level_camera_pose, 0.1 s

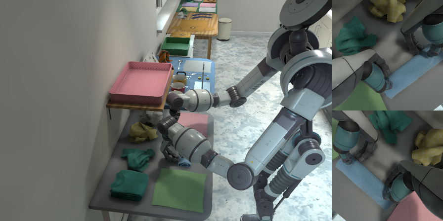R 88 1111 1351, 63 77 -9, -77 63 -6, 22, tips 21 36 153, 30 79 155, 6 79 154. L 59 1113 1195, 63 77 -10, 72 -63 -28, 23, tips 21 -36 153, 30 -79 154, 6 -80 155. Base. Camera 1892, -1 56 83, 100 1 0
R522778588563577491423563494022t500500500i500500500m500500500 L515778549563577490572437472023t500500500i500500500m500500500 B500500500

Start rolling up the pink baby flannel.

R520776588558581492418557494023m500501500 L512776549558581491577442472023t501500500
